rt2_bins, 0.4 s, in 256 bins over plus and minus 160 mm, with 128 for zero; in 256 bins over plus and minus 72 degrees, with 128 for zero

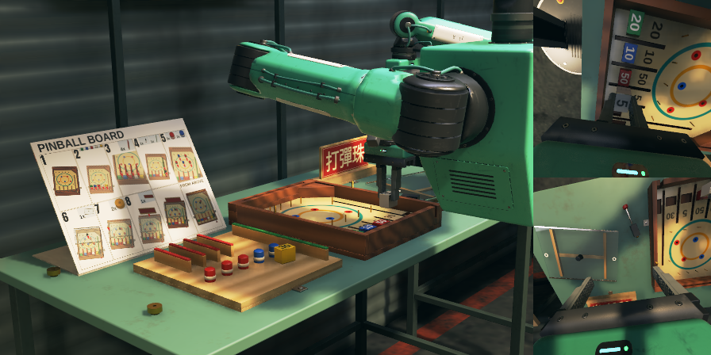R 520 -400 249, 0 0 -100, 0 100 0, 110. L 384 -122 81, 0 1 -100, 100 -1 0, 25. Base. Camera -505 1270 519, 66 -72 -23, -74 -67 -2

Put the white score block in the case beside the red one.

0 128 128 128 128 128 128 0 128 111 98 128 128 128 255 128 128 128
